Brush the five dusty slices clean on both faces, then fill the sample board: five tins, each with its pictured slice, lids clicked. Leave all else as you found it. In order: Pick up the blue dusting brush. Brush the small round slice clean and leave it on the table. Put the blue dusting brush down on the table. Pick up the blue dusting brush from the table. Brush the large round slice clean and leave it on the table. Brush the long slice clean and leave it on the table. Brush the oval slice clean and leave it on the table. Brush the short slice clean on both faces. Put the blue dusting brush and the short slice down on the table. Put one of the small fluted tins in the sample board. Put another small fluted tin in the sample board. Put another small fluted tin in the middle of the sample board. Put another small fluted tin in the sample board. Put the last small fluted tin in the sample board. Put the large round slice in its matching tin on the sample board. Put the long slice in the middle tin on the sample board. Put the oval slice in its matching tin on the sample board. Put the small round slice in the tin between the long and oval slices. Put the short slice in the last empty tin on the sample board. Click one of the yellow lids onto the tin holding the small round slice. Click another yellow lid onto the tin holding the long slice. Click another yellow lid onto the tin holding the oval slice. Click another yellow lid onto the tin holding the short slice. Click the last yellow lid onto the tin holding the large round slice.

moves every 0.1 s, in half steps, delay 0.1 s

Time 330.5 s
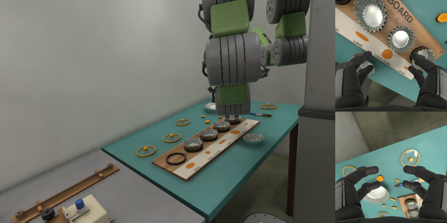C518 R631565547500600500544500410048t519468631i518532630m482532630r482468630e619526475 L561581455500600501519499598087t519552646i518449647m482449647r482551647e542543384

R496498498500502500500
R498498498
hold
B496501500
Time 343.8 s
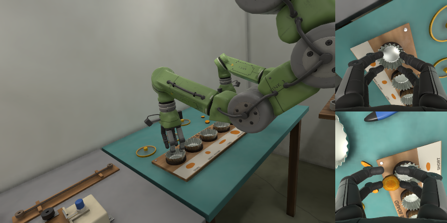C518 R569590492505600504546501411022t519479628i518517627m482525629r482474630e614544433 L494589411500600500467500595034t519526647i518475647m482475647r482525646e547543358

R447500395
R449504397498498500500
R457512411498496500500
R475528448
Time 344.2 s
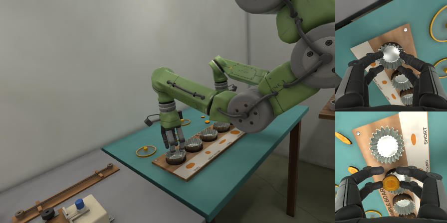C518 R558591471506600504548501412022t519479628i518517627m482525629r482474630e616545426 L494589411500600500467500595034t519526647i518475647m482475647r482525646e547543358

R492536480
R500524496
R500508500498500502500
hold
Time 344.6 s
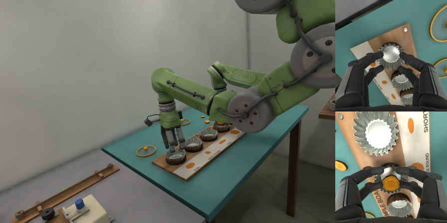C518 R556596467506600504549500413022t519479628i518517627m482525629r482474630e616548424 L494589412500600500467500595034t519526647i518475647m482475647r482525646e547543358

R502498498
hold
Rt500498501i500502501m500493498r500507498
Rt500493502i500509503m500500501r500501500
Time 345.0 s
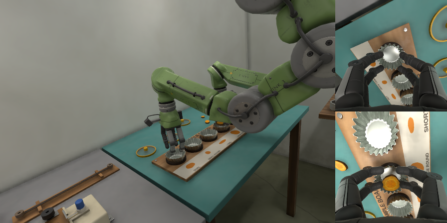C518 R556596467505600503549500413022t519479628i518517627m482526629r482474630e616548424 L494589411500600500467500595034t519526647i518475647m482475647r482525646e547543358

Rt500489503i500514504m500506502r500494502
Rt500490503i500514504m500507502r500493502
Rm500507501r500493502
Rm500504501r500497501
